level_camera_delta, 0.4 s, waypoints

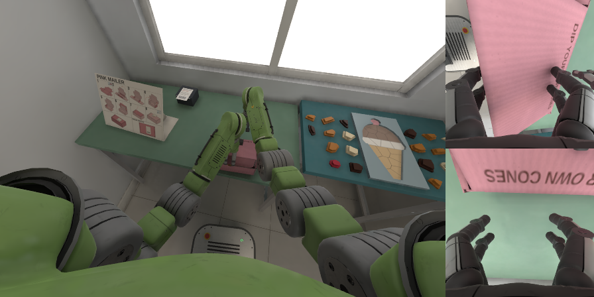R 129 683 541, 1 100 8, -99 0 12, 99, tips 18 -58 147, 18 58 146, -18 57 147, -18 -57 147. L 40 658 390, 2 99 14, 15 -14 98, 105, tips 18 60 146, 18 -61 146, -18 -62 147, -18 60 146. Base. Head 6 58. Camera 1561, 0 85 53, 100 0 0

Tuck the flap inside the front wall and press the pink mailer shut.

R500500500500500500499t500500500i500500500m500500500r500500500 L499515494498500501478t500488501i500513502m500514501r500486502 B500500500
